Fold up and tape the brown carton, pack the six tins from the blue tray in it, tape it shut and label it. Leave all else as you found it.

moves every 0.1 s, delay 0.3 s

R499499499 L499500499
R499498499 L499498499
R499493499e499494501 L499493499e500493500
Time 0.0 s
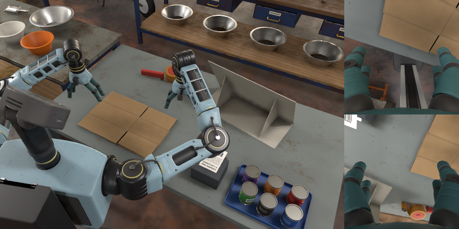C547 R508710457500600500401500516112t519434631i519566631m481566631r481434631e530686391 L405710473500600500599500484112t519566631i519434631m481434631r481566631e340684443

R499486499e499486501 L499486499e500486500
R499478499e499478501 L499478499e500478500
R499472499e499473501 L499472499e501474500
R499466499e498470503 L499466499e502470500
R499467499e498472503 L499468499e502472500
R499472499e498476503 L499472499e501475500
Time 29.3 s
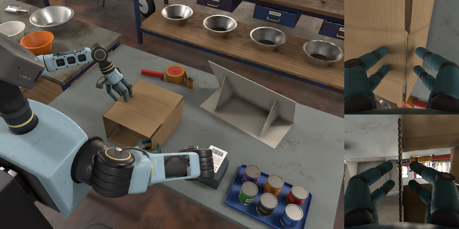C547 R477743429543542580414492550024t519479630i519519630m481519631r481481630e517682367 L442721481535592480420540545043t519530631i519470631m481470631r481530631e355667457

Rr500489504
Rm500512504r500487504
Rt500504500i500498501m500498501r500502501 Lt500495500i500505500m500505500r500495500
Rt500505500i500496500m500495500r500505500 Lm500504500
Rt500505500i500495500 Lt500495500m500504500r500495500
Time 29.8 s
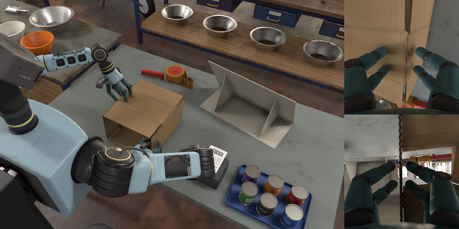C547 R478743430543542580414492550019t519482631i519517630m481516631r481482631e518681367 L442721481535592480420540545044t519530631i519469631m481470631r481530631e355667457

Rt500505500i500495500m500494500r500506500 Lt500496500i500505500m500504500r500495500
Rt500505500m500495500r500505500 Lt500497500i500505500m500504500
Rt500505500i500495500m500495500r500505500 Lt500501500
Rt500505500i500495500m500495500r500506500 Lt500501500i500506500m500505500r500501500
Rt500505500i500495500m500495500r500505500 Lt500499500i500502500m500501500r500499500
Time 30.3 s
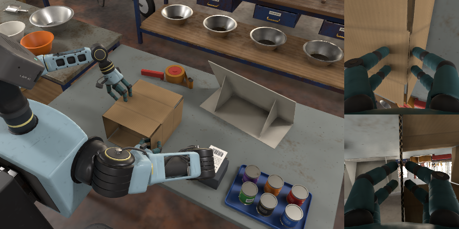C547 R478743430543542580414492550009t519488631i519512631m481512631r481487631e518681367 L442721481535592480420540545035t519524631i519472631m481473631r481524631e355667457

Rt500500499i500495500m500500499r500505500 Lt500493498i500510497m500509498r500490497
Rt500504498i500495498m500493497r500505498
Rt500510495i500486493m500484492r500514493
Rt500516492i500479487m500477487r500522486 Lm500509498r500493498
Rt500516492i500478487m500477487r500523486 Li500507499
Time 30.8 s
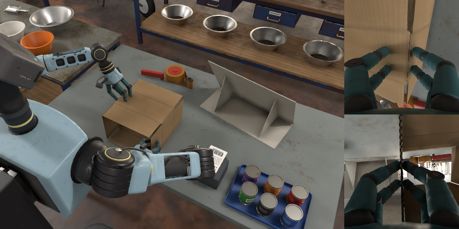C547 R478743430543542580414492550001t519491631i519508632m481509632r481492632e518681367 L442721481535592480420540545033t519523631i519474631m481474631r481523631e355667457

hold
L497500500
L483492507r500493499
L466484512503500501500t500496500
L453490503511499502500t500497500i500505499m500505499r500495499
L449505486519498504500t500504502i500496502m500496502r500506502
L449519470524498506500
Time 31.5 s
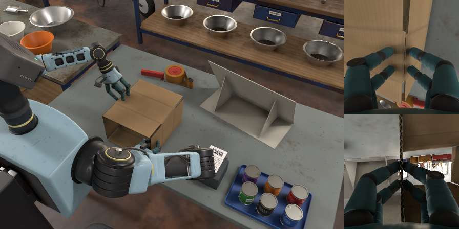C547 R478743430543543580414492550000t519493630i519507631m481507631r481493631e518681367 L439719483535592480420540545022t519519629i519481630m481481629r481517629e354667457

L451524464525497506500r500507502
L453525463526497506500
L454525463526498506500
L458526463526498505500
L464526463526498503500
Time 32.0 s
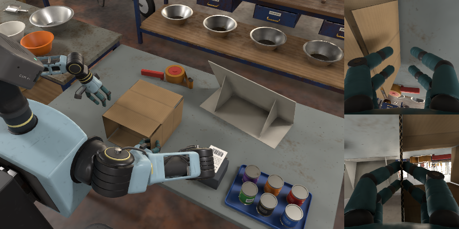C547 R478743430543542580414492550000t519493630i519507631m481507631r481493631e518681367 L418724476529595510417520552027t519522631i519478631m481479631r481521631e331664451

L480525463526498499500e489514487
L497523463526499495500
L515521465525500491500
L527520466525501488500
L532518470524502486500
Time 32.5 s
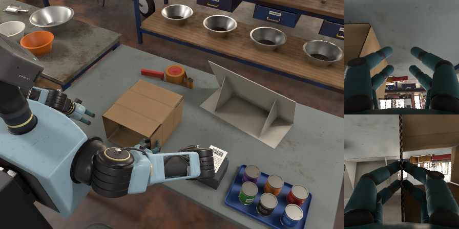C547 R478743430543543580414492550000t519493630i519507631m481507631r481493631e518681367 L402735461523585547414495551028t519522631i519478631m481478631r481522631e316666441

L533515475523502486500
L530511488522502486500
L527506501520502488500
L523503514514502492500
L521500523508501496500
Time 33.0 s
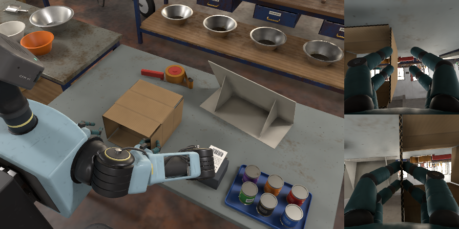C547 R478743430543543580414492550000t519493630i519507631m481507631r481493631e518681367 L414742449537559572414493550028t519522631i519478631m481478631r481522631e326684439

L519500529e513497509
L517499529e512495510
L512499520
L506499510
hold
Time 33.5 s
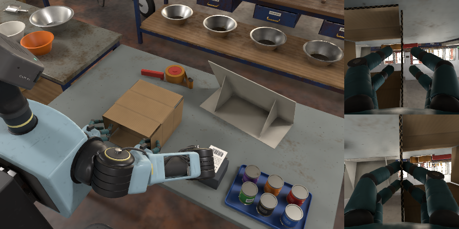C547 R478743430543543580414492550000t519493630i519507631m481507631r481493631e518681367 L424743457543542580414492550028t519522631i519478631m481478631r481522631e334690439

hold
hold
Lt500494500i500506500m500505500r500495500
hold
Lt500494500i500506500m500505500r500495500
Rt500514493i500478487 Lt500494500i500506500m500505500r500494500
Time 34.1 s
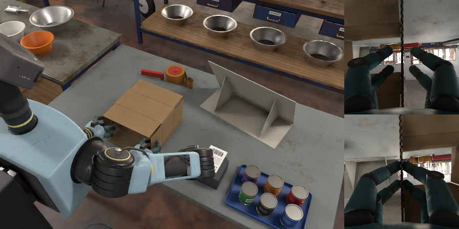C547 R478743430543543580414492550000t519493630i519507631m481507631r481493631e518681367 L426743461543543580414492550028t519522631i519478631m481478631r481522631e337689440

Lt500494500i500506500m500505500r500495500
Lt500494500i500506500m500505500r500495500
Lt500494500i500506500m500505500r500494500
Lt500494500i500506500m500505500r500495500
Lt500496500i500506500m500505500r500494500
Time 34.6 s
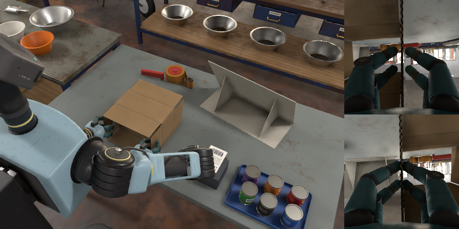C547 R478743430543543580414492550000t519493630i519507631m481507631r481493631e518681367 L426743461543543580414492550009t519512631i519487631m481486631r481514631e337689440

Lt500500499i500501499m500505500r500494500
Li500501499m500505500r500499500
Lt500492496i500511495m500508496r500491495
Lt500485494i500520490m500516491r500482490
Lt500481491i500526485m500522486r500475485
Lt500483492
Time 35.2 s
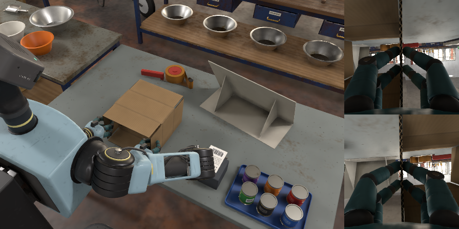C547 R478743430543542580414492550000t519493630i519507631m481507631r481493631e518681367 L426743461543543580414492550002t519509631i519491632m481492632r481509632e336689440

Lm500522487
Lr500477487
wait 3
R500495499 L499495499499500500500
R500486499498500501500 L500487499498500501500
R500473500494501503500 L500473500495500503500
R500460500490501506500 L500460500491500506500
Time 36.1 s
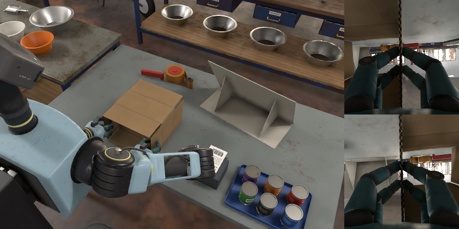C547 R478743430543543580414492550000t519493630i519507631m481507631r481493631e518681367 L426743461543543580414492550000t519506631i519492631m481493631r481507631e336689440

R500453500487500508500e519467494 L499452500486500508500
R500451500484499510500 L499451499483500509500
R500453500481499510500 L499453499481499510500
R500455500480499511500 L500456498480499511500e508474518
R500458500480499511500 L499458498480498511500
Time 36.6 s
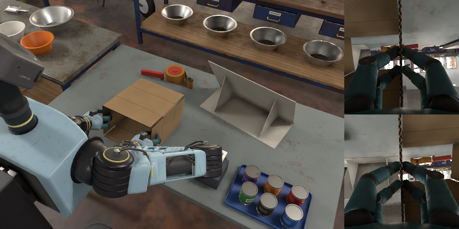C547 R478730430539555573415493551000t519493630i519507631m481507631r481494631e523674365 L426730461539556573414493551000t519506631i519492631m481493631r481507631e334684443

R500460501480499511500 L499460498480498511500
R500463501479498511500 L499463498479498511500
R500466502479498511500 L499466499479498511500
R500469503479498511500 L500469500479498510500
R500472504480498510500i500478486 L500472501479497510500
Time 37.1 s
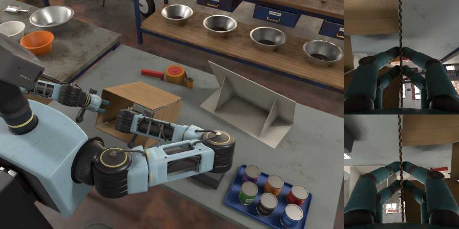C547 R478712430528580553414495552000t519493630i519507631m481507631r481494631e528659363 L425712460527580554414495551000t519506631i519492631m481493631r481507631e336673450

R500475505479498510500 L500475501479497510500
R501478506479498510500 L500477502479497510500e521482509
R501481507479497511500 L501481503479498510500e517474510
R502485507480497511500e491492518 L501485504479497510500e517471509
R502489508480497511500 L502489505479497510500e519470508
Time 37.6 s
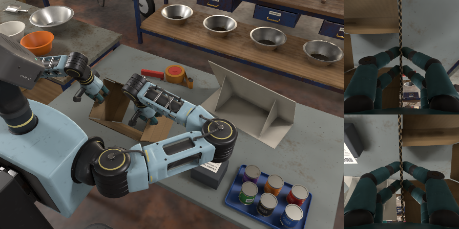C547 R478701431514595529413498550000t519493630i519506630m481507631r481494631e528651365 L425701460514595529413497550000t519506631i519492631m481493631r481507631e344667455

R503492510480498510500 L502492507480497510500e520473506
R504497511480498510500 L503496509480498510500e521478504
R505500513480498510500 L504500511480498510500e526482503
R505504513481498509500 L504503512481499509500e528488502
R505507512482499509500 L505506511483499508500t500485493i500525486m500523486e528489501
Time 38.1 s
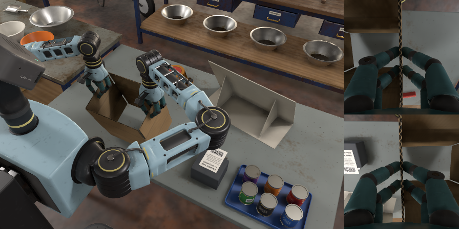C547 R479695434498600498412499547000t519493630i519507630m481507631r481493631e524648373 L425695461498600497412499547000t519506631i519492631m481493631r481507631e351655459

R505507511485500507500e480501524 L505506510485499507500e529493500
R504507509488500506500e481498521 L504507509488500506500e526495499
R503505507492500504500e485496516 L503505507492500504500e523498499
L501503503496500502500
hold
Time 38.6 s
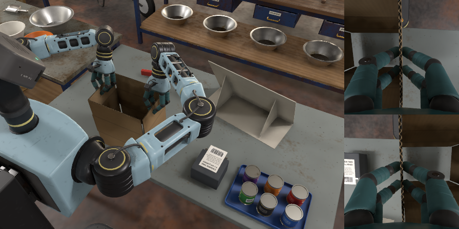C547 R481697440484593467411500545000t519493630i519507630m481507631r481494631e516650384 L427697466484593467411500545000t519506631i519492631m481493631r481507631e362649460

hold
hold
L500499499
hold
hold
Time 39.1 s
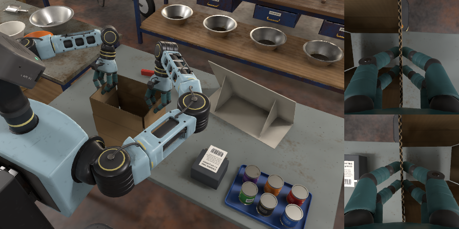C547 R482698441481591462411500545000t519493630i519507630m481507631r481494631e513649388 L427698468481590462410500545000t519506631i519492631m481493631r481507631e367649459

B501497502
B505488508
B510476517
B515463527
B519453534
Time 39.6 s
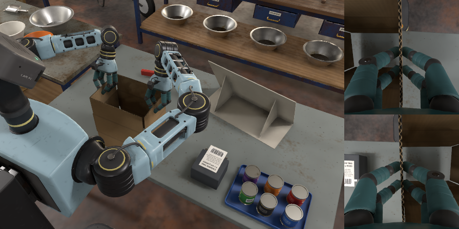C547 R482698442482591462410500545000t519493630i519507630m481507631r481494631e513648388 L428698468482591462410501544000t519506631i519492631m481493631r481507631e367649459

B523445539
B525441542
B526440543
B525442542
B522447538
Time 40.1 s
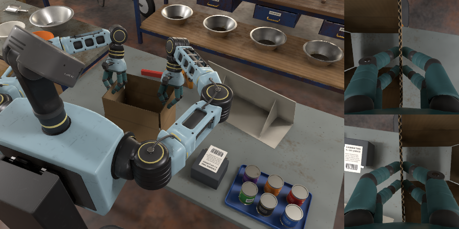C547 R494698447485591461407500536000t519493630i519507630m481507631r481494631e530649397 L437698468485590460407500535000t519506631i519492631m481493631r481507631e378649454

B519455532
B514466525
B509478516
hold
hold
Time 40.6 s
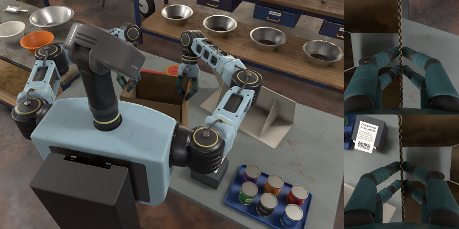C547 R512698459491591459402500521000t519493630i519507630m481507631r481494631e553648414 L453698472491590458402500521000t519506631i519492631m481493631r481507631e394649448

hold
hold
hold
R502502500 L502502500
R501512504500499500500 L500512502500499500500
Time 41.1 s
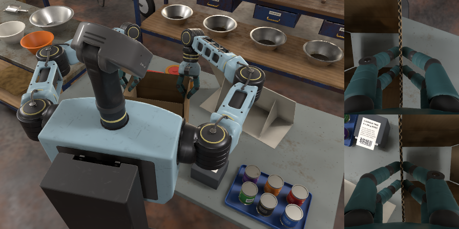C547 R512698461492591459402500519000t519493630i519507630m481507631r481494631e557648418 L452698472492591458402501519000t519506631i519492631m481493631r481507631e397649448

R499521508500498500500 L498522504500498500500
R498523508 L497522503
R499517505 L498516502
R499509501 L499509500
R500507499 L500507499
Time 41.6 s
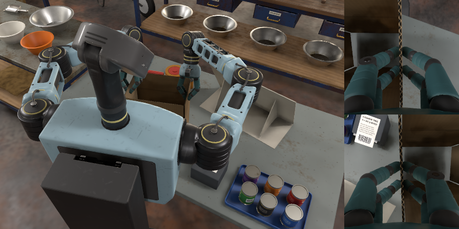C547 R513703463493591458402500518000t519493630i519507630m481507631r481494631e555650418 L453703473493590458402500518000t519506631i519492631m481493631r481507631e397651448

L500507499
hold
hold
R500506500t500507497i500488494m500489495r500512495 Lt500492497i500514494m500512494r500488495
Rt499500500i500500501m500501500r500500501 Lt499500500i500500501m500500501r500501500
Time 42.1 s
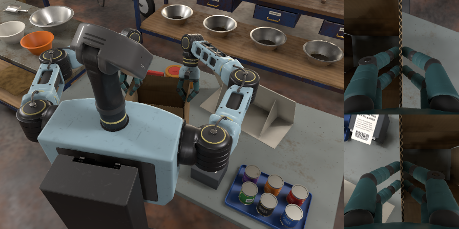C547 R512705463493591460402500518000t519493630i519507630m481507631r481493630e553652419 L453705473493591459402500518000t519506631i519492631m481493630r481506631e398652448

Rt500498500i500502500m500502500r500498500 L499506499t500502500i500498500m500498500r500502500
Rt500496500i500504500m500504500r500496500 L499506499t500504500i500496500m500496500r500504500
Rt500489500i500510499m500511500r500489499 Lt500511500i500490499m500490500r500510500
Rt500484500i500515500m500515500r500483500 Lt500517499i500484498m500482500r500516500
Rt500489500i500512500m500512500r500488500 Lt500513499i500489499m500488500r500512500
Lm500494500
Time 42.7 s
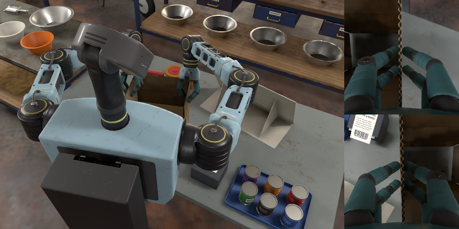C547 R513707464493591458402500518004t519490631i519510631m481510631r481490631e553653419 L453707474493590458402500517004t519509632i519489632m481490631r481510631e398653448

Rm500502500r500499500 Lt500501500i500499500
hold
hold
hold
R501494498 L500494498
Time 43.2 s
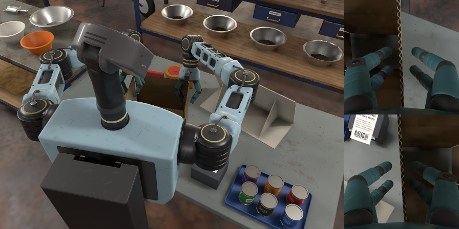C547 R512706464493591459402500518030t519477631i519523631m481523631r481477631e553652419 L453707474493590458402500517030t519523631i519477631m481477631r481523631e398653447

R502484498 L501484498
R502476498 L502475498
R503471497e501484500 L502470498e503485501
R503470497e500481500 L502469497e503482501
R503470497 L502469497e504481500
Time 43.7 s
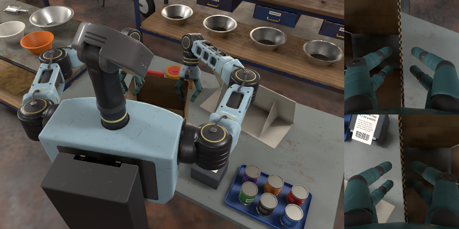C547 R513704464493591459402500518030t519477631i519523631m481523631r481477631e554652419 L453704474493590458402500517030t519523631i519477631m481477631r481523631e398652448

R506466497502500505500 L497465498500498495500
R513458496505502513500 L489458500500497486500
R523460494509504521500e538493476 L478461502501495478500
R531475492511505524500e546503466 L468476503502495473500
R532502491511505526500e546515462 L467502503502494472500
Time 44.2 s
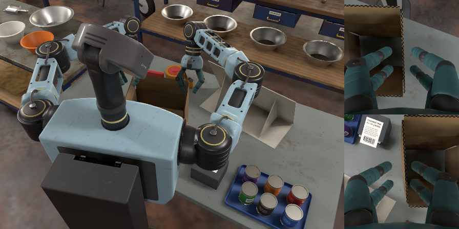C547 R515690463490591460402497518030t519477631i519523631m481523631r481477631e555645418 L453690473496591458401503516030t519523631i519477631m481477631r481523631e397645448

R526528493511505526500 L473528503502495472500
R518546496512506526500 L482545503502494472500
R512554497513506525500 L488553501503494472500
R509556497513506524500 L490555500504493472500
R508555495514506524500 L491556498505493472500
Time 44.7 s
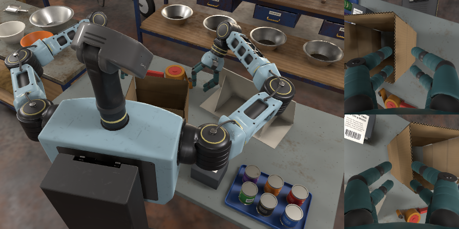C547 R525687461455586476411459521030t519477631i519523631m481523631r481477631e574648404 L443687475535586463409541510030t519523631i519477631m481477631r481523631e375648440

R507555496515507524500e510530470 L492556499506493473500
R507556496515508524500 L492557499506493473500
R507557497515508523500 L493557499506492473500e492529480
R506558497515508523500 L493557499506491473500
R505548497513507518500 L494547499506492478500
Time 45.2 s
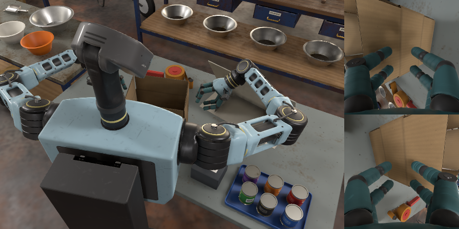C547 R528711461425566497434426516031t519477631i519523631m481523631r481477631e583663389 L440711475570566473433574506030t519523631i519477631m481477631r481523631e361662428

R503530497508505511500 L496529499
L498512499
hold
hold
hold
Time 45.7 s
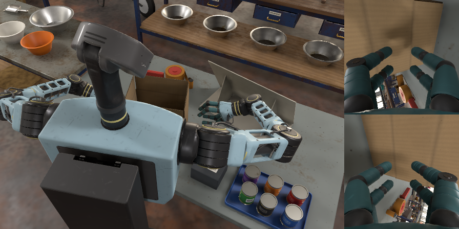C547 R530730460411542514458409507031t519477631i519523631m481523631r481477631e581676382 L438729476589543485458590508030t519523631i519477631m481477631r481523631e359674420

hold
R499499499
hold
R498499499
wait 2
R500499499
hold
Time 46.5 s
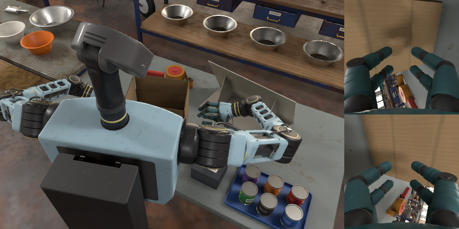C547 R530730460411542515458409507031t519477631i519523631m481523631r481477631e581676382 L438730476589543485458590508030t519523631i519477631m481477631r481523631e359675420

R498499498 L501499497
R486500489500502500500 L507499491500502499500
R474500481500504500500 L513499485500504499500
R470499482500504500500 L518499485
R475499490 L519499489
R482499498501501502500 L517500494
R487500502 L513500497499500498500
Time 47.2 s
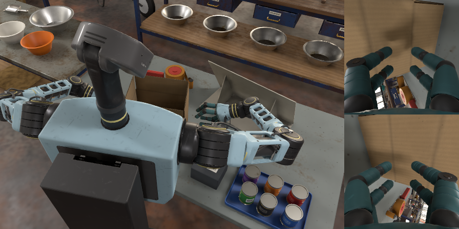C547 R526730458411543516458409508031t519477631i519523631m481523631r481477631e582676379 L440730474589542483459591508030t519523631i519477631m481477631r481523631e359675420

R490500502501500503500 L509500498
R493500500501500503500 L506500498500500497500
R495500499501500503500i500501501 L504500497500501497500
R496500499500500503500 L503501497499501497500m500497501
R496498500i500503502m500502501e499500504 L503498498498500498500
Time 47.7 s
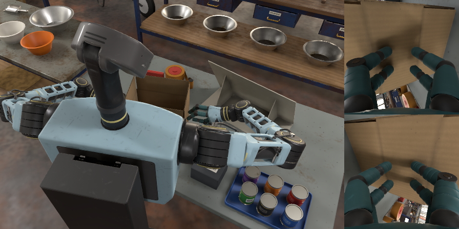C547 R518730456411541519460409508029t519477631i519522630m481523631r481477631e582677377 L446730471590540482460591508030t519523631i519477631m481478630r481523631e361676421

R496494500498500503500i500504502e500498505 L503495498497500499500i500498501m500495502
R497488501495500505500i500505502m500503501 L503488498493500498500i500497501
R497482500491500508500i500507502m500505501 L504482498488500496500m500493502
R496480501486501512500e494508504 L504480499483499495500
R495482501483501515500i500508502m500506501e490516503 L505482499478499493500i500494502m500492503e511513502
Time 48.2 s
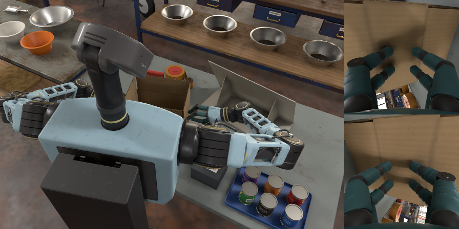C547 R517729456409537519464407508026t519477631i519519630m481520630r481477631e582678377 L447729471591537481464593507027t519523631i519480630m481481630r481523631e361678421

R495487501480503517500i500509503m500506502e486522502 L505486498475498493500m500491503e513521499
R495491501478503518500i500510503m500506502e485524501 L506491497472497492500i500493502e515525495
R494494501477505519500m500507502e484525499 L506494497472495492500m500491502e514525493
R493497500477505519500i500510502e483525498 L507497497472494492500m500491502e514525491
R492500500477506518500e483524495 L507500497472493493500i500494502m500491502e513524489
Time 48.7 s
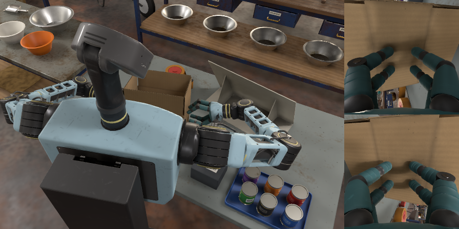C547 R517722457404524514481406528027t519477631i519520630m481521630r481477631e580681378 L447722471594524475471594482028t519523631i519479631m481480631r481523631e363680421

R493502500477506516500e483523494 L507502496472493495500e512523487
R494505501476505512500e483520495 L506505497473495499500i500496501e512520489
R494505501475502508500m500502501e485516499 L506506497474498502500m500494501e512517492
R495504502474500506500m500500501e489511502 L505505498474500505500i500499500e512513495
R496502502474499505500i500501500m500499500r500501500e491508504 L505502498474500505500m500497500e509509498
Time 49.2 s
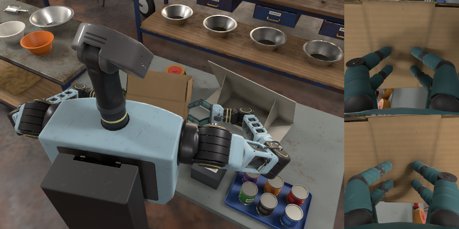C547 R517720457402502518509420559032t519477631i519525631m481526631r481477631e574691376 L448720471598503479485581443032t519523631i519475632m481475632r481523631e368690417

R496500502474499505500t500504499i500492498m500491498r500506499 L505500499474500506500i500502500
R496500502474498505500t500507498i500486496m500485496r500512497 L505499499474501506500i500503500m500499500
R496499502474499505500t500509498i500484495m500484495r500513496 L505499499475501505500t500498500i500505499m500504499r500496500e505502502
R496500502474498505500t500506499i500489497m500489497r500508497 L505498500475500505500t500494498i500510497m500511497r500491498e505503501
R496499501475499505500t500494502i500509503m500508503r500491502e497501505 L504499500475499505500t500491497i500515495m500517495r500485496
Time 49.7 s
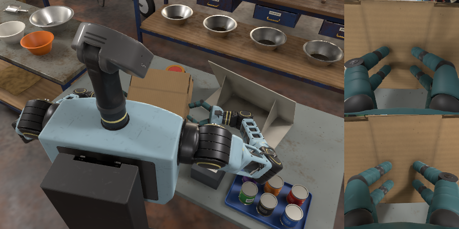C547 R517722458402499520518449584032t519477630i519525631m481526631r481478631e569695375 L449722471598499482485552416034t519523631i519472632m481473632r481523631e371695413

R497499501475499505500t500491502i500516505m500514505e495503505 L504499499474499505500t500494498i500511496m500513496r500489497
R497499501474499505500t500492502i500519506m500516506r500489503 L504499499474499504500t500500501i500504499m500505499r500497500
R497499501474498505500t500497501i500515504m500512504 L504499500474499504500t500504502i500498501m500498501r500504502
R496499502474498505500m500507502 L504499500474499504500t500506502i500495502m500495502r500506502e504504500
R496500502474498505500m500502501 L504499500474499505500t500505502i500495502m500495502r500506502e504504499
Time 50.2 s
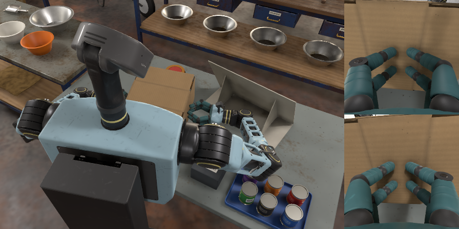C547 R517722460402500520519485597021t519480630i519517629m481518629r481482629e569695377 L449722472598501481481515403012t519514628i519486628m481486628r481512627e371695414

R496499501474498505500i500501501m500498500e496502506 L504499500474499505500t500504502i500495502m500494502r500505502e502502500
R497499501475498505500i500499501m500495500 L505499500474499505500t500504502r500505502e502500502
R496500501475499505500i500497500m500493499 L505500500474499505500i500495502m500494502r500505502e504502501
R496501501475499504500i500496500m500492499 L505501499475499505500t500503501e504503499
R496499500474501503500i500495499m500491498 L504500499475497506500i500495501m500495502
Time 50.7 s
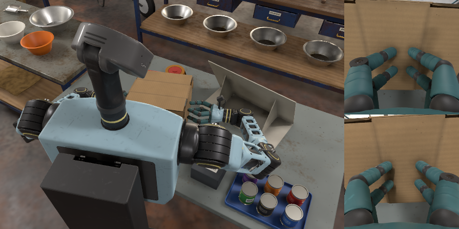C547 R517722461402500519518525595037t519477631i519530632m481532633r481477631e569695379 L449722472598500482483476404017t518518629i519484629m481485629r481516629e372695414

R497497500473504501500i500494499m500492498e506497493 L503498498475494508500t500503501r500504501
R498494500473507498500i500493499 L502494498475491511500
R499492499473509496500m500499500r500499501 L501491497476490514500
R499492499473509494500m500501500 L501491498476490515500
R499493499472509493500t500497501 L501493498477491516500
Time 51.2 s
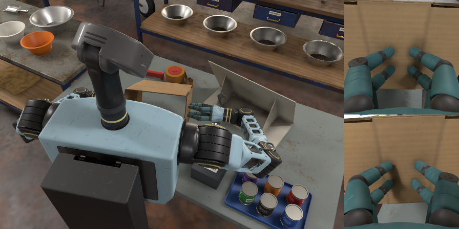C547 R518722462402502520517560578033t519478631i519527632m481523631r481478630e570694379 L450722473599502485489441420023t518519630i519480630m481480631r481519630e371695413

R499496500472508492500t500496501r500497501 L501496499477491517500
R499499500472507492500t500495501 L501499499477492518500
R499501500473506492500r500496501 L501502499477493518500
R499504500474504492500t500494502 L501504499478495517500
R499508500476503493500r500495502 L501507499480497514500
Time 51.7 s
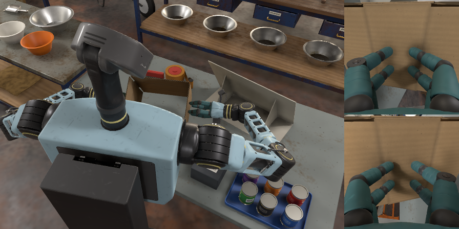C547 R519720462406520528531583545027t519480630i519523632m481523631r481479630e577687373 L449720473598520495514417446024t518519630i519478631m481478631r481519630e361687411

R498511500478502495500t500494502 L501511500481498512500
R497513500481501497500 L502513500482499509500
R497513500484500499500t500495501 L503513499484500506500
R496511499487499501500 L503511499488500504500
R496508500491499501500 L503508498492500502500
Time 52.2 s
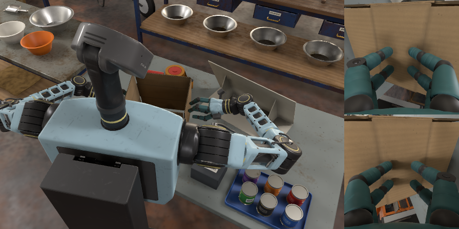C547 R520723462411539523542590510030t519477631i519523632m481523631r481477631e580682376 L448723474592539492536410476024t518518630i519478631m481478631r481518629e359681415

R496507499 L503507498
R496508499r500498500 L503508498498500501500
R495508499 L503508498
R495508500t499499501 L503508498
L503506498
